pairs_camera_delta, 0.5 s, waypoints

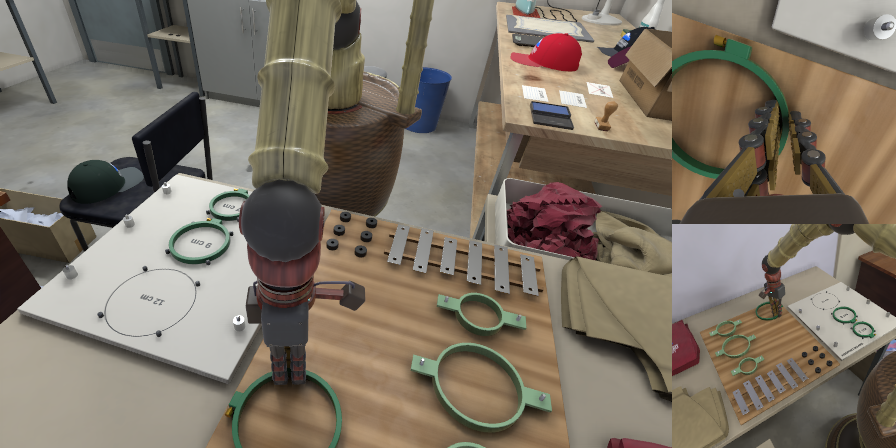R -67 210 567, -5 77 64, -6 -64 77, 9. Base. Camera 559, 4 -77 -64

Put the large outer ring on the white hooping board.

position x=-40 y=-60 z=-9 rotation rx=-1.2 ry=+15.9 rz=+13.0 grip=-9 | base forward=+0 left=+0 turn_left=+0.0
